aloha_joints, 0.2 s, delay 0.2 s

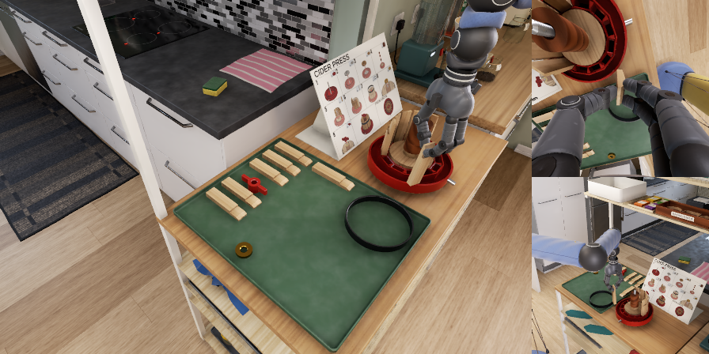R joints 98 62 -109 117 -78 -2 -26, 641 -401 204, 0 0 -100, -99 16 0, 5, tips 0 -15 176, 15 13 178, -15 12 178. Torso joints 899. Base. Camera 295 296 736, 61 -38 -69, -53 -85 -1
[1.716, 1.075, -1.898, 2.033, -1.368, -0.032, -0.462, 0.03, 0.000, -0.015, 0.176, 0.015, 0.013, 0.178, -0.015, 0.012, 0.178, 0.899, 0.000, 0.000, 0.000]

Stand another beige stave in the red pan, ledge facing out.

[1.686, 1.030, -1.847, 1.917, -1.389, -0.012, 0.262, 0.00, 0.000, -0.002, 0.170, 0.015, 0.003, 0.173, -0.015, 0.002, 0.173, 0.902, 0.000, 0.000, 0.000]
